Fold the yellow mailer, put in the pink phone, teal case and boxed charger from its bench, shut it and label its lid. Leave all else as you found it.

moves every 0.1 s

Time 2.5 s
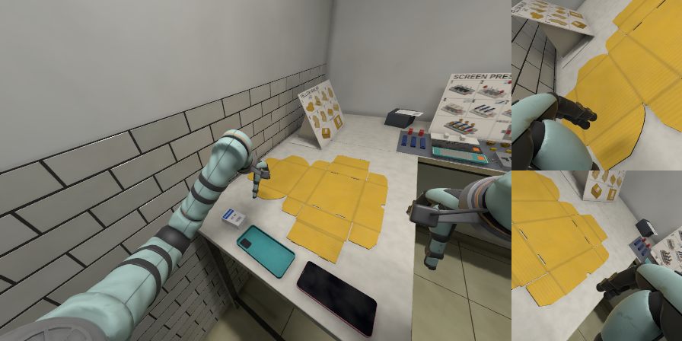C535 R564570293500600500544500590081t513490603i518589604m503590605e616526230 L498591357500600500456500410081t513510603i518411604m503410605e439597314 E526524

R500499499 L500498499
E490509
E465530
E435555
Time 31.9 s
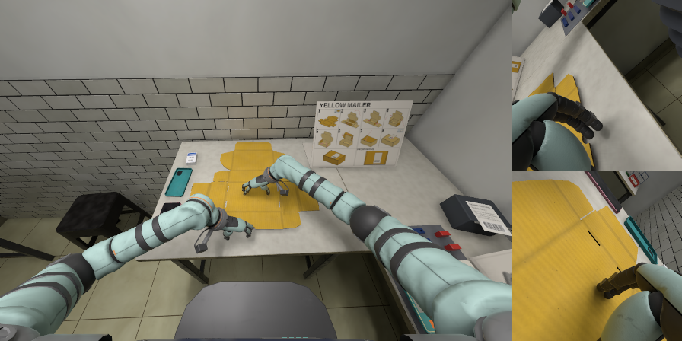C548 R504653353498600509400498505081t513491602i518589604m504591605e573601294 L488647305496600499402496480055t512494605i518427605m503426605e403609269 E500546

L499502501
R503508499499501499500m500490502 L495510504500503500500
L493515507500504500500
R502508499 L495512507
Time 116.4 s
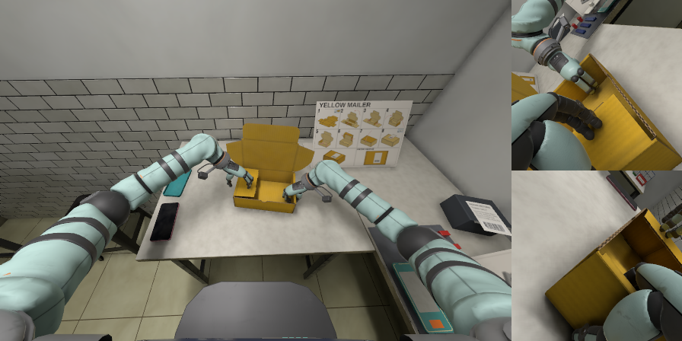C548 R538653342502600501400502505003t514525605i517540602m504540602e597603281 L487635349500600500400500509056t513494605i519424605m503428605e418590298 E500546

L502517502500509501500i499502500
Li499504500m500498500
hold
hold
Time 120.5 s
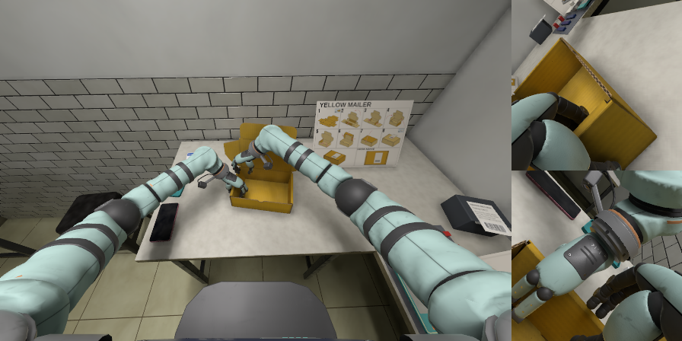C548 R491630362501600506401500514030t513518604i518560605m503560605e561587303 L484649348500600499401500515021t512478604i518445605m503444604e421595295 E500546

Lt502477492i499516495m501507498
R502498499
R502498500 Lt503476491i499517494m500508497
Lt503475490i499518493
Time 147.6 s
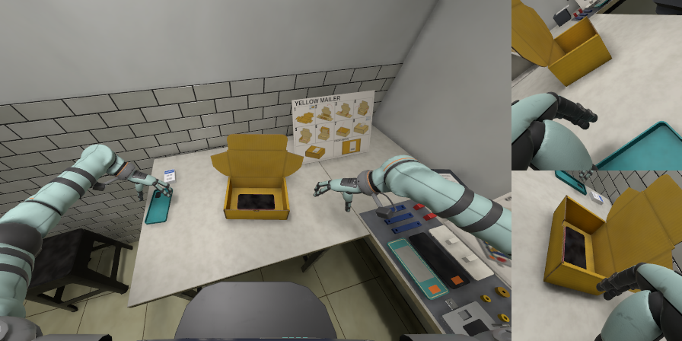C548 R562618321500600500419500558081t513490603i518589604m503589605e631578255 L408639339504598479402500481081t512511603i518412605m503410605e386584276 E500546

E538510
E562516
E570518
E555515
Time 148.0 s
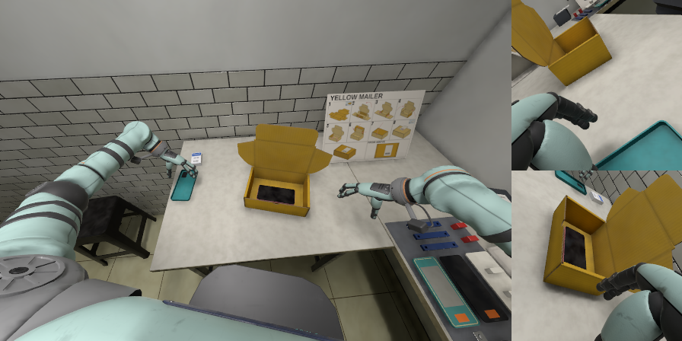C551 R579617307500600500433500574081t513490603i518589604m503589605e633577228 L433638357500598479400500502081t512511603i518412605m503410605e398583299 E512549

hold
hold
hold
hold
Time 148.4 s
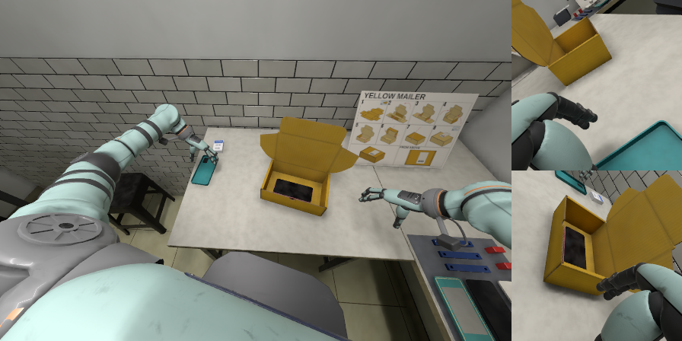C553 R587616298500600500441500581081t513490603i518589604m503589605e632576214 L447637364497598479401500512081t512511603i518412605m503410605e406583311 E518551

hold
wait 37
L496518500500502500500
L493535502500505500500
L495532501
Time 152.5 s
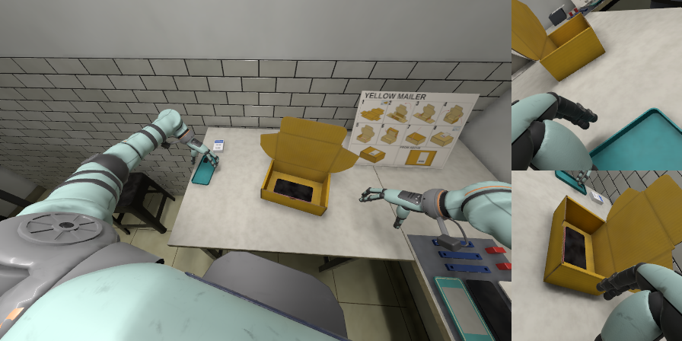C553 R587616298500600500441500581081t513490603i518589604m503589605e632576214 L446645365497598479401500516081t512511603i518412605m503410605e411586312 E518551

L498521500
L499510499
hold
hold
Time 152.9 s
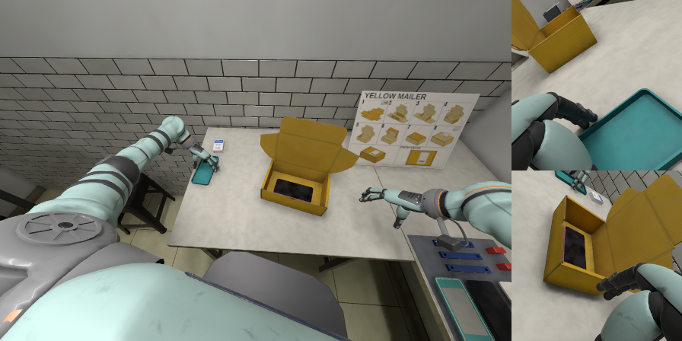C553 R587616298500600500441500581081t513490603i518589604m503589605e632576214 L445651365497598479401500517081t512511603i518412605m503410605e414588313 E518551

hold
Lm501501500
Lt500491501i500505500m501505500
Lm500511500
Lt500492501m500506500
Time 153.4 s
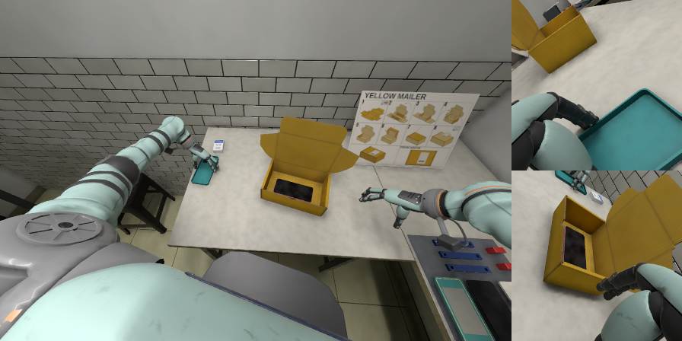C553 R587616298500600500441500581081t513490603i518589604m503589605e632576214 L445651365497598479401500517077t512505604i517417606m504414605e414588313 E518551

Lt500499501i500496499m500506501
Lt500495501i500497499m500500501
Lt501489501i500502500m500502500
Lt501484501i500506501m500505500
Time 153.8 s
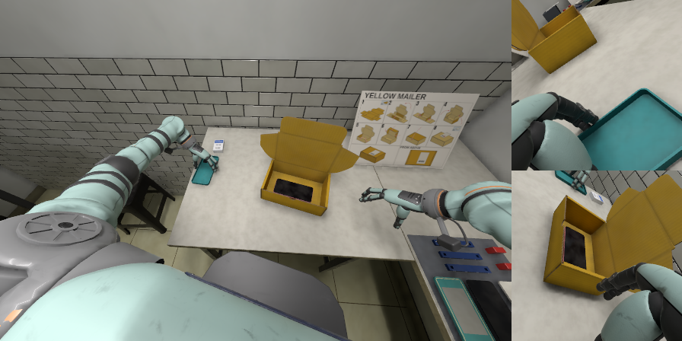C553 R587616298500600500441500581081t513490603i518589604m503589605e632576214 L445651365497598479401500517074t513503605i517415606m504416605e414588313 E518551

Lt500485501i500507502m500507500
Lt500485501i500508502m500508501
hold
hold
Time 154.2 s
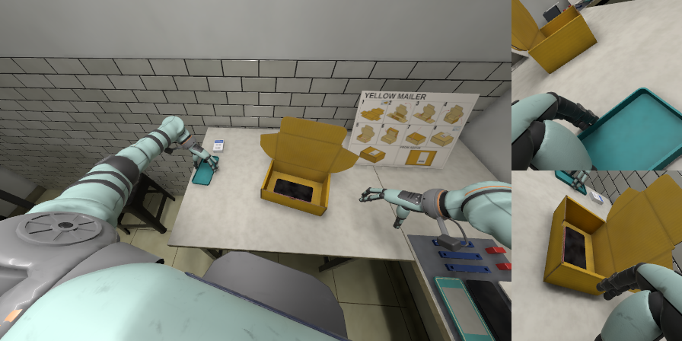C553 R587616298500600500441500581081t513490603i518589604m503589605e632576214 L445651365497598479401500517072t513501605i518416606m504416605e414588313 E518551

L500495499t499485500m500508500
L500489499
L502480498501499500500
L507472496501497500500
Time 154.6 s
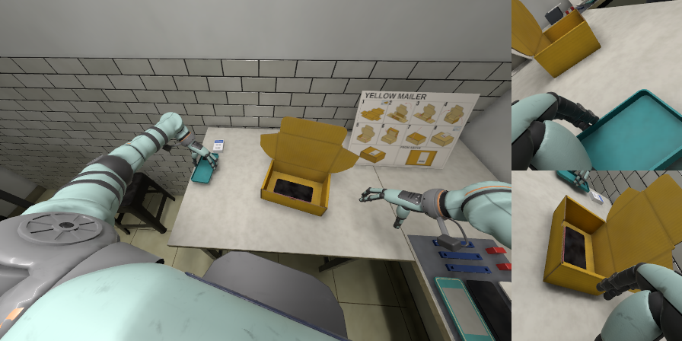C553 R587616298500600500441500581081t513490603i518589604m503589605e632576214 L446645365497598480401500516072t512501604i518416606m504417605e411587311 E518551

L518471490500491500500
L530474484499486500500
L536476482500483500500
L538478482500482499500
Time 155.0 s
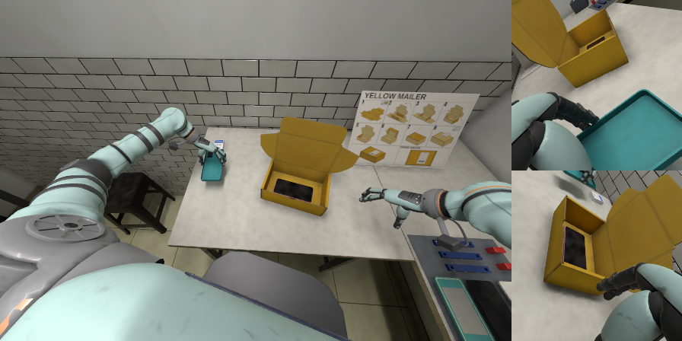C553 R587616298500600500441500581081t513490603i518589604m503589605e632576214 L459635359500598480400499494072t512501604i518416606m504417605e402584306 E518551

L539480481500482499500
L540481481500482499500
L541482481500481499500
L542483481500481499500
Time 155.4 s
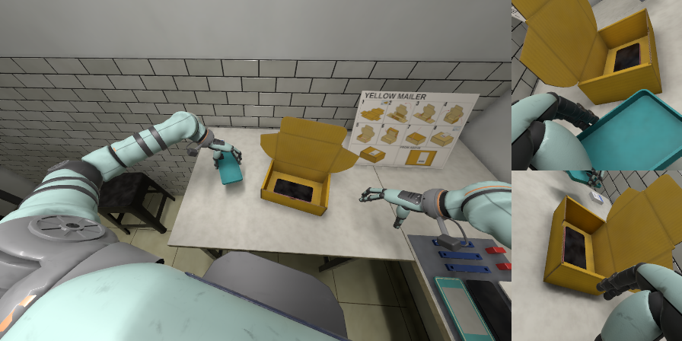C553 R587616298500600500441500581081t513490603i518589604m503589605e632576214 L477627351505598481406499467072t512501604i518416606m504417605e398582304 E518551

L542485481500482499500
L542488482500482499500
L542490483500482499500
L543491484500482499500
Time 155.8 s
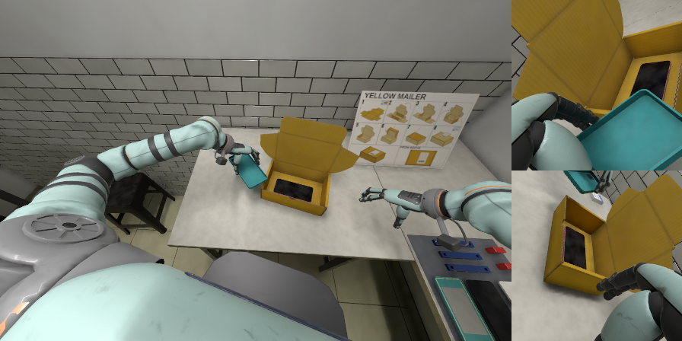C553 R587616298500600500441500581081t513490603i518589604m503589605e632576214 L496622343511598483418499442072t512501604i518416606m504417605e403583308 E518551

L543493486500482499500e531519512
L543496487500482499500
L544499488500481499500
L544502490500481499500
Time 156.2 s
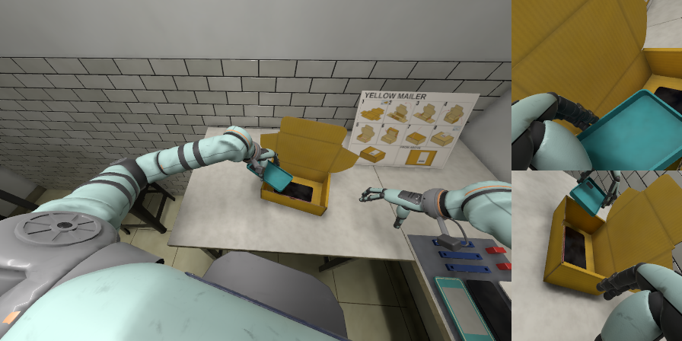C553 R587616298500600500441500581081t513490603i518589604m503589605e632576214 L516622338516598487437500422072t512501604i518416606m504417605e419591313 E518551

L544504493500482500500
L543506495500482500500
L543509497501482500500
L539510499501483500500
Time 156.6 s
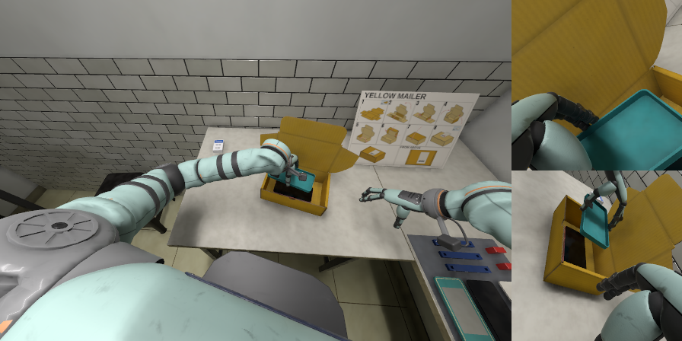C553 R587616298500600500441500581081t513490603i518589604m503589605e632576214 L535625337518598492461500408072t512501604i518416606m504417605e442599315 E518551

L523506499500489499500
L506502499
hold
L497499500
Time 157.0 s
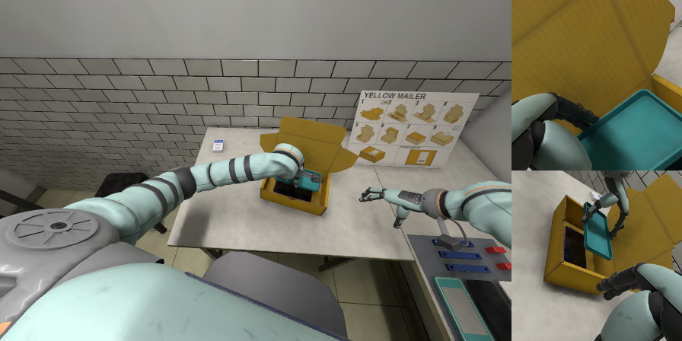C553 R587616298500600500441500581081t513490603i518589604m503589605e632576214 L539627337520598493467500406072t512501604i518416606m504417605e449601313 E518551

hold
hold
hold
L498499500
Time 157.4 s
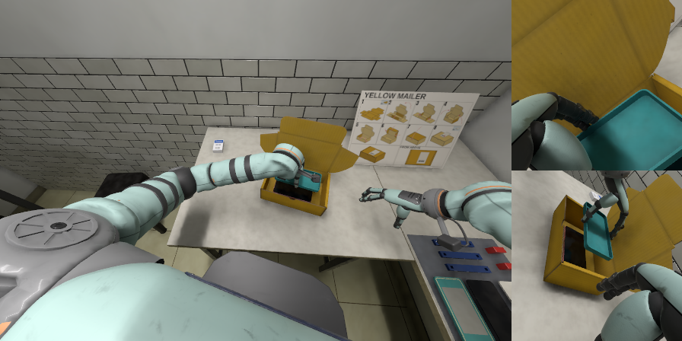C553 R587616298500600500441500581081t513490603i518589604m503589605e632576214 L539627337520598493467500406072t512501604i518416606m504417605e449601313 E518551

hold
Lt501485501
hold
hold
